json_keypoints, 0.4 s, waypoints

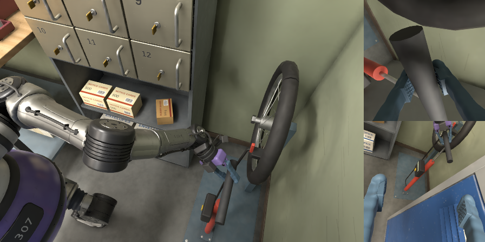R 398 -73 894, 31 79 -53, 94 -19 28, 100. L 656 357 714, 75 -19 -63, 64 0 77, 22. Camera 590 16 1492, -18 54 -82, 95 32 0
{"right": {"points": [360.0, -167.4, 957.0, 341.1, -61.3, 877.1, 454.1, -83.7, 910.6]}, "left": {"points": [565.4, 380.0, 790.2, 669.1, 357.0, 730.5, 642.1, 356.9, 698.4]}}

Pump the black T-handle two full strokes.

{"right": {"points": [363.7, -165.5, 955.4, 344.3, -59.7, 875.3, 457.5, -82.0, 908.3]}, "left": {"points": [567.2, 378.8, 758.8, 661.2, 357.3, 686.7, 647.7, 357.2, 671.9]}}
